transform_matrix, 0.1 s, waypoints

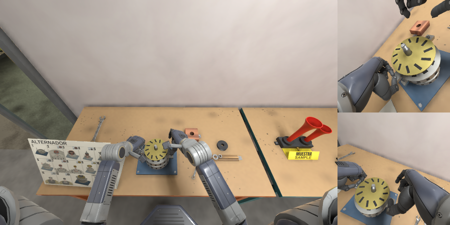R 419 -1 197, 5 40 -91, 100 1 6, 33, tips 16 14 110, 15 80 110, 7 43 74, -10 40 66, -21 39 59. L 420 154 117, 0 -1 -100, -94 34 0, 0, tips 18 -36 106, 18 -56 108, 7 -45 64, -10 -43 57, -22 -41 52. Base. Head 0 50. Camera 109 1 809, 64 0 -77, 0 -100 0
right matrix: -0.032 0.998 0.050 0.419 0.916 0.009 0.402 -0.001 0.401 0.058 -0.914 0.197; gripper: 0.033; thumb: 0.016 0.014 0.110; index: 0.015 0.080 0.110; middle: 0.007 0.043 0.074; ring: -0.010 0.040 0.066; little: -0.021 0.039 0.059
left matrix: -0.337 -0.941 -0.004 0.420 -0.941 0.337 -0.006 0.154 0.007 0.002 -1.000 0.117; gripper: 0.000; thumb: 0.018 -0.036 0.106; index: 0.018 -0.056 0.108; middle: 0.007 -0.045 0.064; ring: -0.010 -0.043 0.057; little: -0.022 -0.041 0.052
base: 0.000 0.000 0.000
head: 0.001 0.872

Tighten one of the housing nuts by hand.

right matrix: -0.031 0.998 0.050 0.419 0.912 0.008 0.410 -0.001 0.409 0.058 -0.911 0.197; gripper: 0.034; thumb: 0.016 0.013 0.109; little: -0.021 0.039 0.060
left matrix: -0.465 -0.885 0.003 0.420 -0.885 0.465 -0.006 0.153 0.004 -0.005 -1.000 0.116; thumb: 0.021 -0.058 0.091; index: 0.024 -0.036 0.093; middle: 0.007 -0.045 0.063; ring: -0.010 -0.043 0.056; little: -0.022 -0.041 0.051
